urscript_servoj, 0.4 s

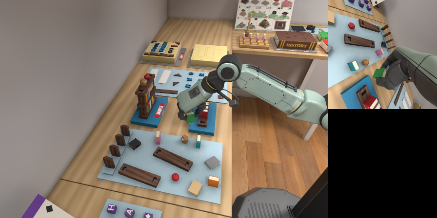R joints 17 1 110 4 -76 -42, 554 -138 110, 0 -35 -94, 95 30 -11, 16, tips 19 31 148, 21 80 150, 8 54 76, -13 51 68. Torso joints 799. Camera 582 487 690, 9 -75 -66, -100 -9 -3
servoj([0.2996, 0.0247, 1.9120, 0.0776, -1.3213, -0.7296])
rq_move(219)
set_thumb([0.019, 0.031, 0.148])
set_index([0.021, 0.080, 0.150])
set_middle([0.008, 0.054, 0.076])
set_ring([-0.013, 0.051, 0.068])
set_torso([0.799])

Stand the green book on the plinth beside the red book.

servoj([0.3156, -0.0562, 1.9455, -0.2066, -1.3033, -0.2901])
rq_move(253)
set_thumb([0.020, 0.043, 0.146])
set_index([0.022, 0.068, 0.147])
set_middle([0.008, 0.053, 0.076])
